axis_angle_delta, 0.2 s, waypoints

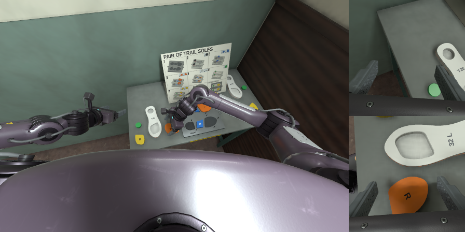R 364 50 915, -11 45 -89, 97 24 0, 90. L 405 318 1015, 68 -15 -72, -20 -98 1, 86. Base. Camera 117 5 1533, 45 2 -89, 4 -100 0

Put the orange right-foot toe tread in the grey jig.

right position: 0.0 0.0 -0.3; rotation: 0.54 0.19 -0.82 0.1
left position: -0.3 0.3 0.1; rotation: 0.04 0.35 0.93 0.9
base: 0.0 0.0 0.0
